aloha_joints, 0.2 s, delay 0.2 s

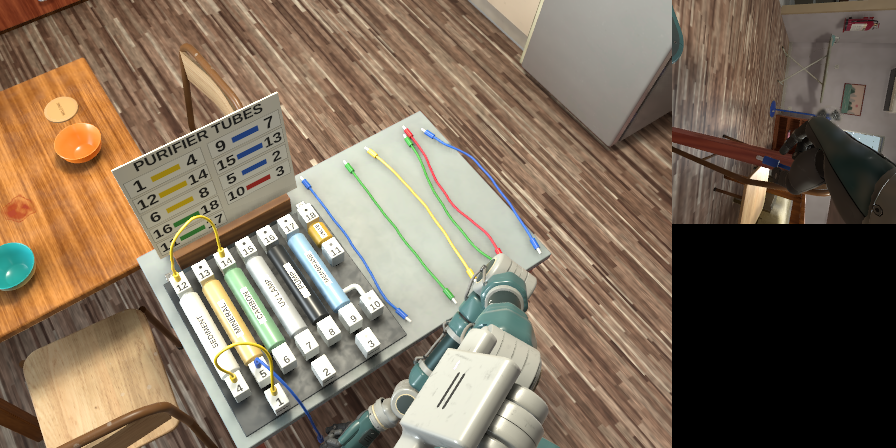R joints 8 51 -82 106 94 18 -130, 290 -38 645, 77 17 -61, -19 98 4, 12, tips 15 28 124, 15 66 126, 6 44 74, -10 40 66, -21 39 60. Torso joints 689. Base. Camera 132 190 2092, 25 -43 -87, -87 -49 -1
[0.145, 0.894, -1.430, 1.843, 1.647, 0.309, -2.274, 0.12, 0.015, 0.028, 0.124, 0.015, 0.066, 0.126, 0.006, 0.044, 0.074, -0.010, 0.040, 0.066, -0.021, 0.039, 0.060, 0.689, 0.000, 0.000, 0.000]

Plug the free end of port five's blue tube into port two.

[0.166, 0.856, -1.428, 1.778, 1.587, 0.297, -2.193, 0.12, 0.014, 0.029, 0.124, 0.015, 0.066, 0.126, 0.006, 0.044, 0.074, -0.010, 0.040, 0.066, -0.021, 0.039, 0.060, 0.689, 0.000, 0.000, 0.000]
